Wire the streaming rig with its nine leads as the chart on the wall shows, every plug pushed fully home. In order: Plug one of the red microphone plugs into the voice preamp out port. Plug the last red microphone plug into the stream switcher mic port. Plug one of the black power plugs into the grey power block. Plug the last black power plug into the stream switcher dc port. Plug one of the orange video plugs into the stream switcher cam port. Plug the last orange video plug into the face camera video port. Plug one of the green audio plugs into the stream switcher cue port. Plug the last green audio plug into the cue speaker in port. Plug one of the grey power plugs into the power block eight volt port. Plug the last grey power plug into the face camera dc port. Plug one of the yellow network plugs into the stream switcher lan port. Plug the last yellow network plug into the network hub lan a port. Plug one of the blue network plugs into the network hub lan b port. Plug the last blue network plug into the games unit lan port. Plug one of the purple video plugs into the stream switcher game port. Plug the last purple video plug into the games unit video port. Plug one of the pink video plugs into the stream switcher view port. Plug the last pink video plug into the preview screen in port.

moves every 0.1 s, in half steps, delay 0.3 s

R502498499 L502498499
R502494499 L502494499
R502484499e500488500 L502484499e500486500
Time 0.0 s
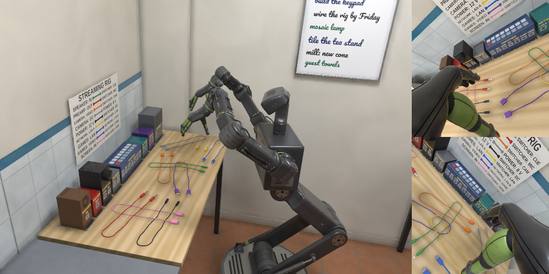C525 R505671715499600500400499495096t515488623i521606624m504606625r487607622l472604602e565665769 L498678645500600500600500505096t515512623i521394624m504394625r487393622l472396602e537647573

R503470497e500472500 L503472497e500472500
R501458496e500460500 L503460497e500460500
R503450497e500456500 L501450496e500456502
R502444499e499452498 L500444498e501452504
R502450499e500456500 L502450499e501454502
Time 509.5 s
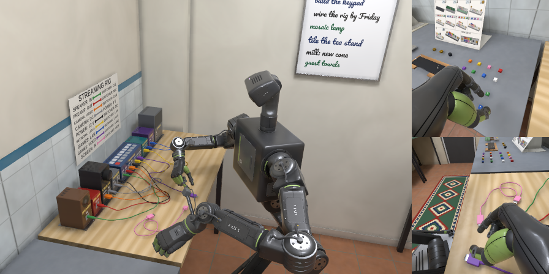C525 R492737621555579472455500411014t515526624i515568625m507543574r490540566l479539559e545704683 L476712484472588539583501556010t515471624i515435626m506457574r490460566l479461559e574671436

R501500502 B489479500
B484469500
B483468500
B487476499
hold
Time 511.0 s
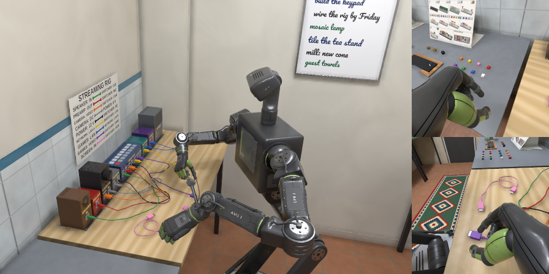C525 R495737636555579472454500411014t515526624i515568625m507543574r490540566l479539559e548704698 L479712500472588539583501556010t515471624i515435626m506457574r490460566l479461559e577671451

R498530475
R499534471
R499536471
R498534475
R500532482
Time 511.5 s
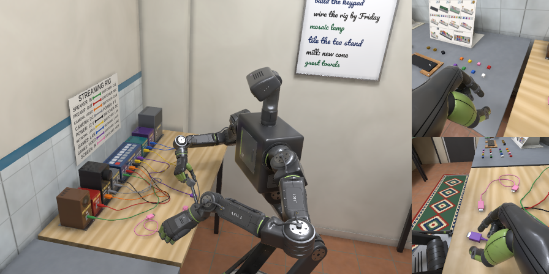C525 R495741633555579472454500411018t515524624i515570625m507543574r490540566l479539559e547706696 L479712499472588539583501556010t515471624i515435626m506457574r490460566l479461559e577671451

R500530490
R501524494
R500520498
R500512500
hold
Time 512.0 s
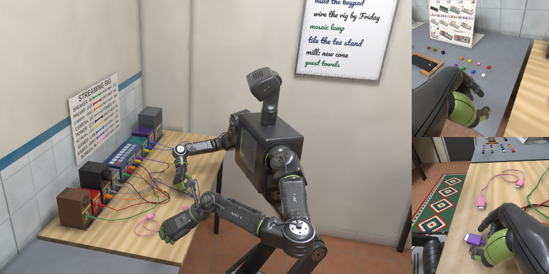C525 R494750627555579472454500411019t515523624i515570625m507543574r490540566l479539559e546711692 L479712499472588539583501556010t515471624i515435626m506457574r490460566l479461559e577671451

hold
Rt499505500i500497500
hold
hold
Rt499505500i500496500
hold
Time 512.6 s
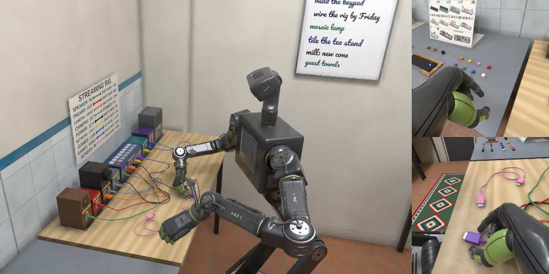C525 R494753627555579472454500411018t516524624i515570625m507543574r490540566l479539559e545711691 L479712499472588539583501556010t515471624i515435626m506457574r490460566l479461559e577671451

Rt499505500i500501500
Rt499505500
Rt498505500
Rt498505499
Rt498506499i499501500
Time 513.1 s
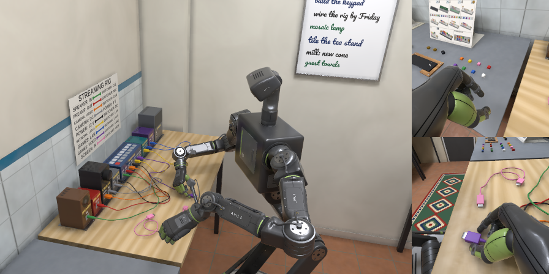C525 R494753627554579472454500411012t517530625i516568625m507543574r490540566l479539559e546711691 L479712499472588539583501556010t515471624i515435626m506457574r490460566l479461559e577671451

Rt498506499
hold
Rt499500499
Rt499510496i501490498m500500499r500500499l500500499
Rt501520492i503480494m500500497r500500497l500500497
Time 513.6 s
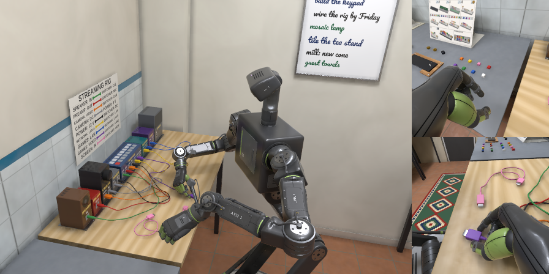C525 R494753627554579472454500411007t517535625i515569625m507543574r490540566l479539559e546711691 L479712499472588539583501556010t515471624i515435626m506457574r490460566l479461559e577671451

Rt502525489i504473491l501500497
Rm500500497r500500497
Rm500500497r500500497l501501498
Rt502523490m500500497l501501498
Rm500500497r500500497l500500498
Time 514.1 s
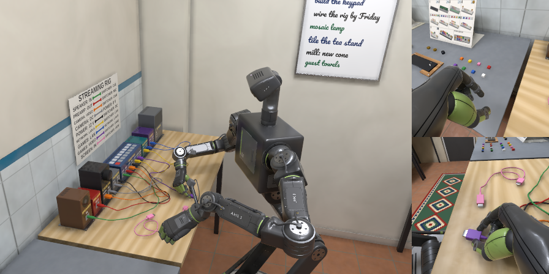C525 R494753627554579472454500411003t516538623i517568625m507543571r490540563l479539556e546712691 L479712499472588539583501556010t515471624i515435626m506457574r490460566l479461559e577671451

Rm500500497r500501497l500500498
R504492501
R504476501m500500497r500501498l500501498
R501458502t503520492i501478492m500500497r500501498
R500450502t503512496i500486496l500501498
R498448510500506500500t502508497i499490497m500501498l500501499
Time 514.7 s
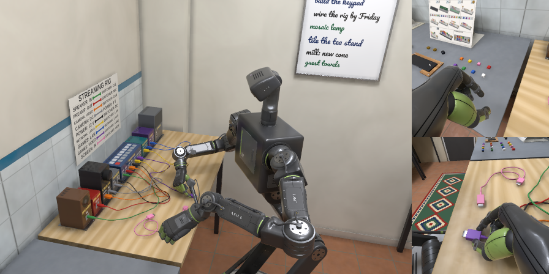C525 R494752627555579472454500411003t516538623i518568625m507544566r490541558l479540553e546711691 L479712499472588539583501556010t515471624i515435626m506457574r490460566l479461559e577671451

R494446525500514500500r500501499l500501499
R490456543500524500500m500501499
R487474557500532498500i502490498r500501499
R484486562500538498500t501513496i502488497
R483490564500538500500t501516495i503485496
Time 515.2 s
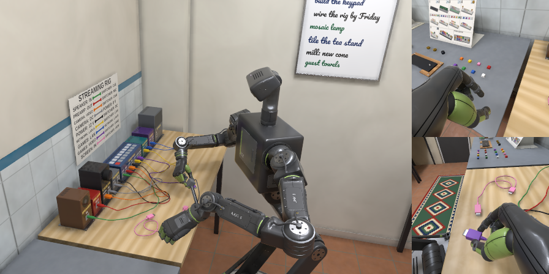C525 R493739630552579468448500414005t517536623i515567625m507545563r490542556l478542551e547707696 L479712499472588539583501556010t515471624i515435626m506457574r490460566l479461559e577671451

R484492562500538500500t501518493i503482494
R484494562502538500500t501516494i503483495
R484494562502538500500t500512495i501486496
R484494562502536500500t500509497i501490497
R484494562502538500500
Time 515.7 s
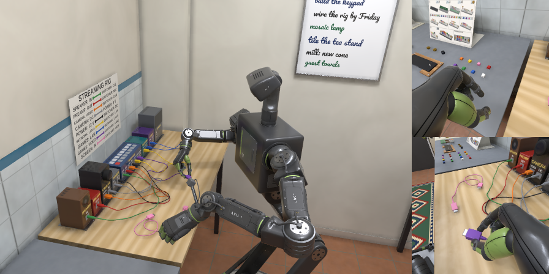C525 R488736646538579452422500437004t517537624i516567625m507545562r490543556l478542551e560704698 L479712499472588539583501556010t515471624i515435626m506457574r490460566l479461559e577671451

R484494560500538500500
R484492560500538500500
R484492560502538499500
R484494560502538499500
R484494560502538500500
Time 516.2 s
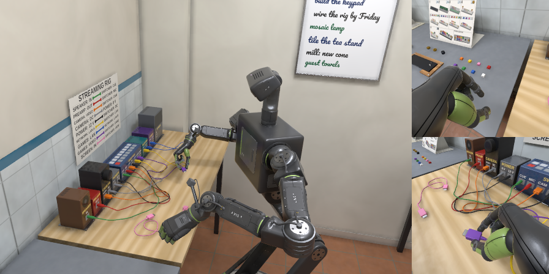C525 R483734663519579442405500468005t517536624i515567624m507545562r490543556l478542551e570704695 L479712499472588539583501556010t515471624i515435626m506457574r490460566l479461559e577671451

R485494558502538500500
R483492558502538500500
R483492558500538500500
R485494558500538500500
R485496558502538499500
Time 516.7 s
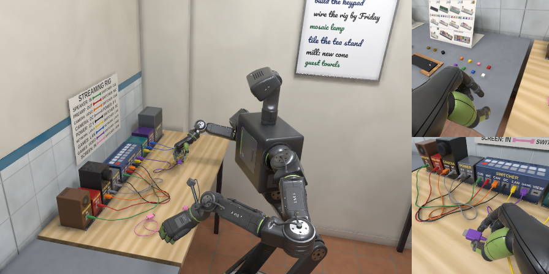C525 R477732679498580440400500503005t517536624i515567624m507545562r490543556l478542551e575705693 L479712499472588539583501556010t515471624i515435626m506457574r490460566l479461559e577671451

R482496559502538499500
R483500558502538500500t500512496i502489498
R483502558502538500500t499511496i501490498
R483504556502538500500
R483504556502538499500t500512496i501488497
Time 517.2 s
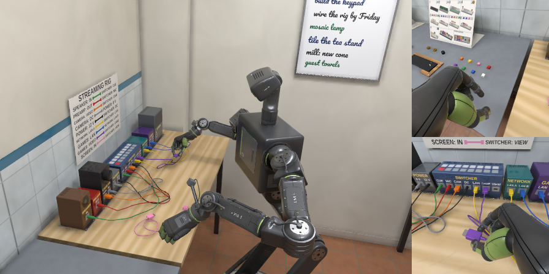C525 R472731695478580444407501538005t517536624i515567624m507545562r490543556l478542551e577705692 L479712499472588539583501556010t515471624i515435626m506457574r490460566l479461559e577671451

R483504556502538499500t501514495i502485496
R481502555502538500500t501511496i502488497
R483504556502540500500t502514495i503485496
R483506556500540500500t502517494i503483495
R481504555500538498500t502520492i503480493
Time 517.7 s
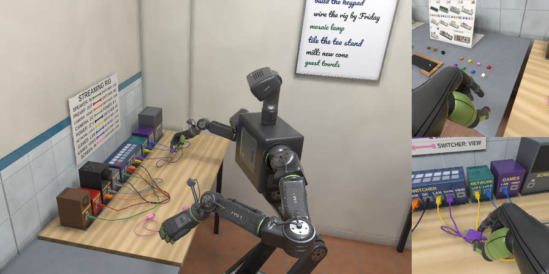C525 R467732711460580456426500567005t516537623i515568625m507545562r490543556l478542551e576707691 L479712499472588539583501556010t515471624i515435626m506457574r490460566l479461559e577671451

R481504555502538499500t502522491i503478492
R481504555502538499500t503524489i504475491
R481504555502538499500
R481502555502538500500
R481504555502538500500
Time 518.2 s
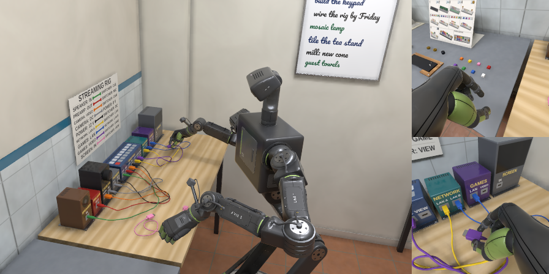C525 R461734727447580473454500589004t516537623i515567625m507545562r490543556l478542551e568712689 L479712499472588539583501556010t515471624i515435626m506457574r490460566l479461559e577671451

R479504555502540499500
R479502555502540499500
R479502555500538498500
R479504555500538498500e438492502
R474510551502536499500e436488504
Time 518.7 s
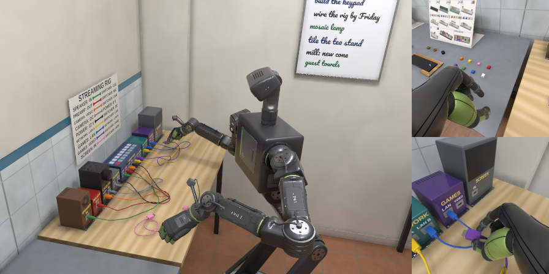C525 R456735743441581493488500599004t517538623i518567625m507545562r490543556l478542551e555716687 L479712499472588539583501556010t515471624i515435626m506457574r490460566l479461559e577671451

R467518544502530500500
R464524531502518500500
R469524518502508500500
R480518506
R492506500t503520491i501478492
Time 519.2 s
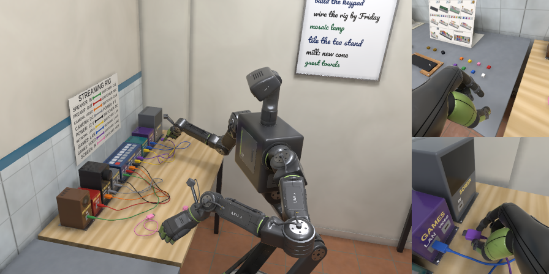C525 R448739757442581511519501598004t517538623i518567625m507545562r490543556l478542551e538714687 L479712499472588539583501556010t515471624i515435626m506457574r490460566l479461559e577671451

R499498498500500500500t503512496i500486496
Rt502509497i499490497
hold
hold
hold
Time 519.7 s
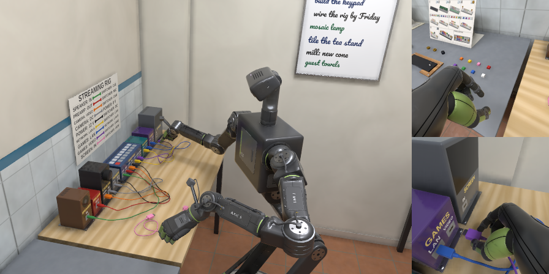C525 R444743759443581512521500598004t518537624i516567625m507545562r490543556l478542551e531712687 L479712499472588539583501556010t515471624i515435626m506457574r490460566l479461559e577671451

R494496501504496501500
R485496501508492500500
R483494502508492500500
R485494501506492499500
R485496501504496501500t499510497
R487496503
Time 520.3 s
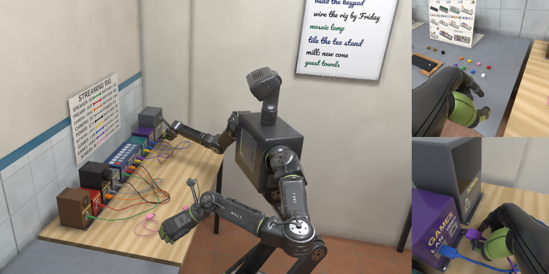C525 R442743759443581513518497598005t519537624i515567625m507545562r490543556l478542551e531712687 L479712499472588539583501556010t515471624i515435626m506457574r490460566l479461559e577671451

R487496503
R489496502498504500500
R492494498
R497492497500502502500
R500498500t500511496i502488497
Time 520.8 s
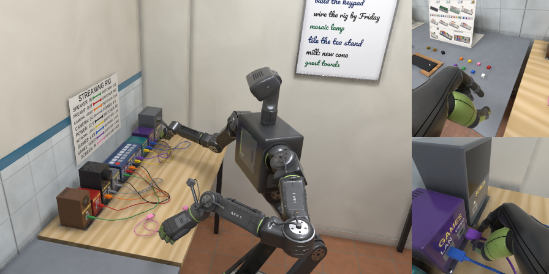C525 R438742760442580513515494599005t518536624i515567625m507545562r490543556l478542551e527710687 L479712499472588539583501556010t515471624i515435626m506457574r490460566l479461559e577671451

R500504502500502502500t500514495i502486496
R496502501496508501500t501517494i503483495
R492496498492514500500t502520493i504480494
R492494498494512501500t503522491i504478493
Rt504524489i504475491
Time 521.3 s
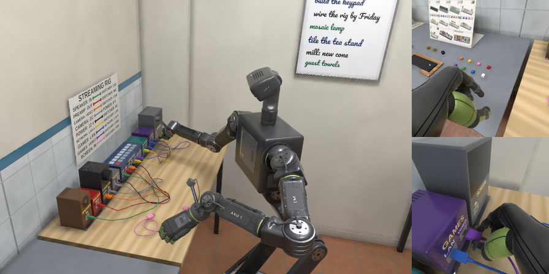C525 R437742760442580514518496598005t516537624i515567625m507545562r490543556l478542551e525710687 L479712499472588539583501556010t515471624i515435626m506457574r490460566l479461559e577671451

hold
hold
R504498499502496500500
R513498497504492501500
R520500494504490499500
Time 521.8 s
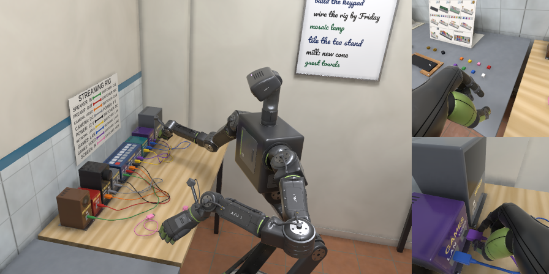C525 R437742760443581515525500597004t515538623i515567624m507545562r490543556l478542551e522709686 L479712499472588539583501556010t515471624i515435626m506457574r490460566l479461559e577671451

R526498494506488499500t501516494i503482495
R526496496506490499500t500508498i502490498
R521496497504492501500
R513496497t500509497
R505498497500498500500
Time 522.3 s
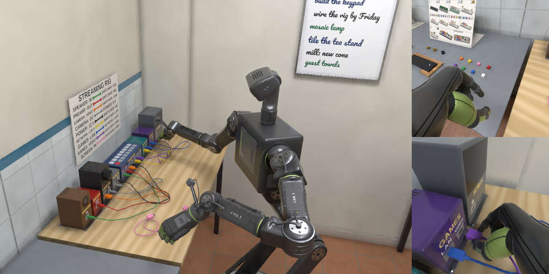C525 R440742759442580514518496598004t517537623i515567625m507545562r490543556l478542551e528711686 L479712499472588539583501556010t515471624i515435626m506457574r490460566l479461559e577671451

hold
hold
R496494501500502500500
R492492500498506500500
R490494500498506500500
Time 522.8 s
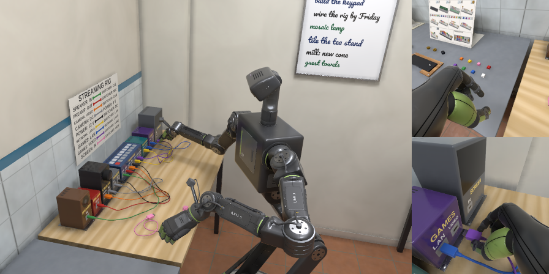C525 R442742759442580513514494599005t517536624i515567625m507545562r490543556l478542551e532713687 L479712499472588539583501556010t515471624i515435626m506457574r490460566l479461559e577671451

R490496500499504498500
R489496502
R487494501500502500500
R487496501498502501500
R487496501498504501500
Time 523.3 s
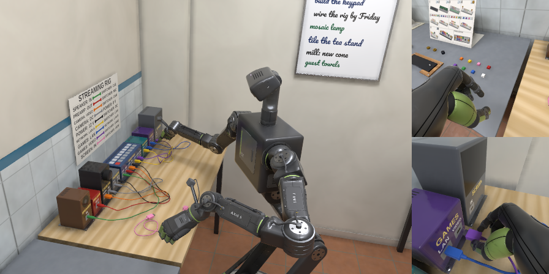C525 R440742759443581514518495598005t517536624i515567625m507545562r490543556l478542551e528711686 L479712499472588539583501556010t515471624i515435626m506457574r490460566l479461559e577671451

R494494501
hold
R500498500t502513495i502487496
R500504502500502500500t501510497i501490497
R496500501498506501500t501511497i501488497e489492502
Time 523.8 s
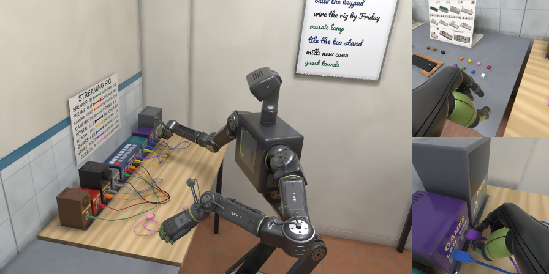C525 R437742760443581514520497598005t516536624i515567625m507545562r490543556l478542551e524709686 L479712499472588539583501556010t515471624i515435626m506457574r490460566l479461559e577671451

R492496498495510503500t502514495i502486496e484490500
R494494499496508501500t503518493i503483495
Rt504520492i503481494
Rt505522491i504478492
Rt505524490i504475491
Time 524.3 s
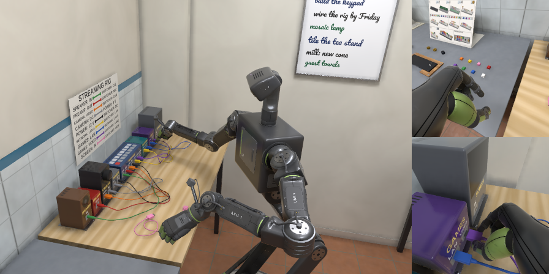C525 R436742760443581515524499597005t515536624i515567625m507545562r490543556l478542551e522708686 L479712499472588539583501556010t515471624i515435626m506457574r490460566l479461559e577670451

Rt505527488i505473490
R494498501506498499500t505529486i505472488
R490500500513494499500i505471488
R484498496508498500500t506528487i501470487
R481496495501502502500
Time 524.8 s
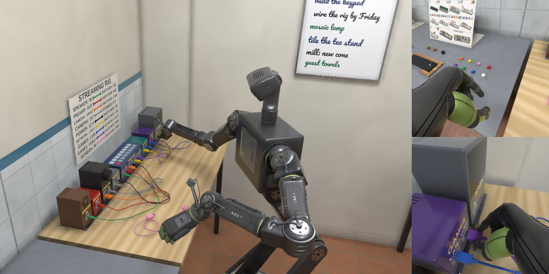C525 R436742760444581515526500597004t515537624i515567624m507545562r490543556l478542551e521708686 L479712499472588539583501556010t515471624i515435626m506457574r490460566l479461559e577671451

R481498495498504501500
R481502495498506501500t510527487
R480502497498506501500
R478502497495504503500
R478500497497502503500t506528486i504470488
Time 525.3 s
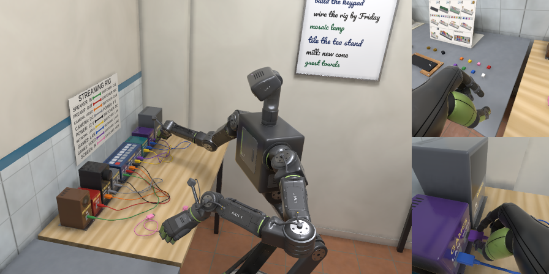C525 R435741760445581519527496596003t513538623i517568625m507545562r490543556l478542551e519707685 L480712499472588539583501556010t515471624i515435626m506457574r490460566l479461559e577671451

R483502494
R487502495
R488504497
R492504498500496500500
R494504499502494500500
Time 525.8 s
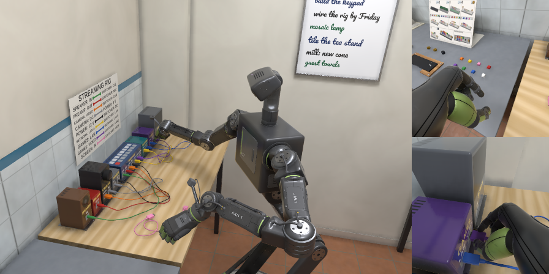C525 R433741760445581520532498595003t513539623i515568625m507545562r490543556l478542551e516706684 L480712499472588539583501556010t515471624i515435626m506457574r490460566l479461559e577671451

R496504501502492500500
R498504501502492500500
R498504501502494500500
hold
R494502499
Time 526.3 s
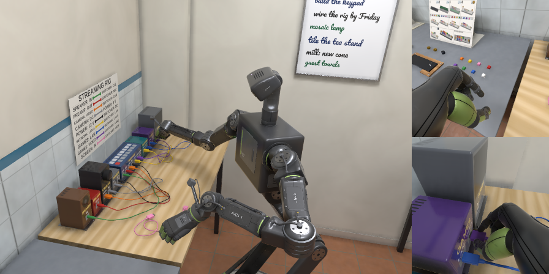C525 R434741760445581520529496596003t513539623i515568625m507545562r490543556l478542551e517707685 L479712499472588539583501556010t515471624i515435626m506457574r490460566l479461559e577671451

hold
R494502499500498500500
R496504501502492500500
R495504503502486500500
R494504501500492500500
R488502499496504501500
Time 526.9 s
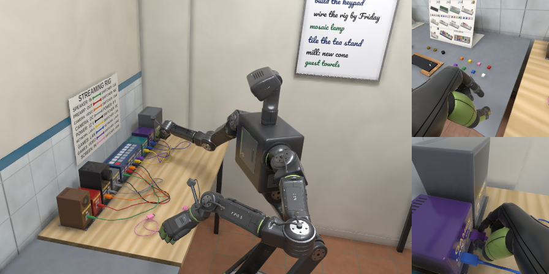C525 R434741760445581519527495596003t513539623i515568625m507545562r490543556l478542551e518707685 L479712499472588539583501556010t515471624i515435626m506457574r490460566l479461559e577671451

R484502496495510503500
R481502495495510503500
R481504495493508503500
R479502495493508503500t509526487
hold
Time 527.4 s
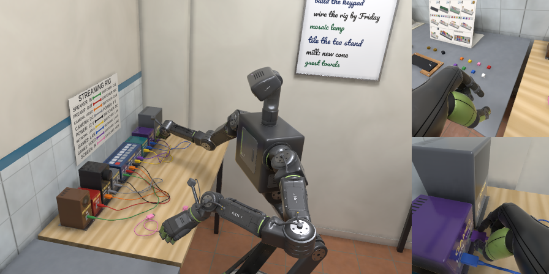C525 R433741761444581519527497596002t512539622i515569625m507545562r490543556l478542551e518706685 L480712499472588539583501556010t515471624i515435626m506457574r490460566l479461559e577670451

R484500496
R485500494
R485500492
R485502492
R485506492
R487508495
